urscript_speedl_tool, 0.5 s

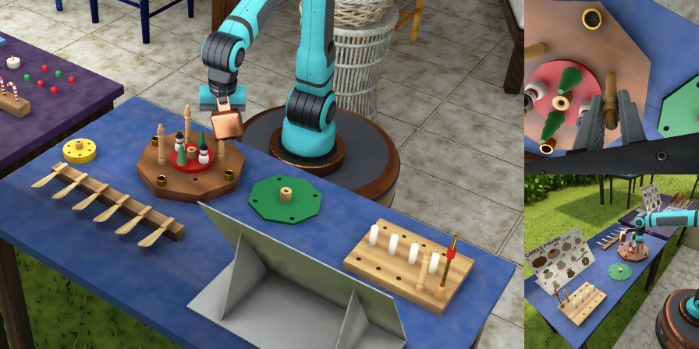R -50 1113 1577, 0 100 0, 100 0 5, 16. Camera 1230, 3 62 78, 100 -5 0

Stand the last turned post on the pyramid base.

speedl(in_tool([0.000, 0.000, -0.025, 0.00, 0.00, 0.00]), a=5)
rq_move(193)
